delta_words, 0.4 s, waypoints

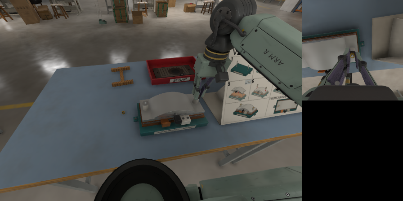R 186 313 323, 0 100 0, 100 0 3, 13. Base. Head -10 48. Camera 1284, 0 74 67, 100 0 0

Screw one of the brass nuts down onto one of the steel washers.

R left 1 near 1 cw 51 close 5 B500500500
